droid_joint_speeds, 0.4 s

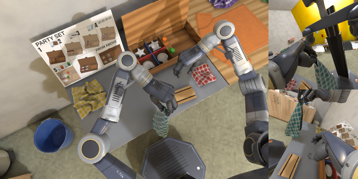R joints 41 74 -48 72 108 -104 -40, 483 -173 223, -23 21 -95, 17 97 18, 44, tips 14 18 124, 24 76 126, 6 76 126, -10 40 66, -21 39 60. L joints 13 98 -79 57 164 -115 -67, 360 16 321, -58 -5 -81, 66 55 -51, 0, tips 16 -43 122, 24 -54 124, 6 -52 124, -10 -43 56, -22 -42 51. Torso joints 483. Base. Camera 303 173 946, 29 -14 -95, -47 -88 -1

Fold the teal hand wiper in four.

[0.00, 0.00, 0.00, 0.00, 0.00, 0.00, 0.00, 0.55, 0.000, 0.000, 0.000, 0.000, 0.000, 0.000, 0.000, 0.000, 0.000, 0.000, 0.000, 0.000, 0.000, 0.000, 0.000, 0.00, 0.00, 0.00, 0.00, 0.00, 0.00, 0.00, 1.00, 0.000, 0.000, 0.000, 0.000, 0.000, 0.000, 0.000, 0.000, 0.000, 0.000, 0.000, 0.000, 0.000, 0.000, 0.000, 0.000, 0.000, 0.000, 0.000]
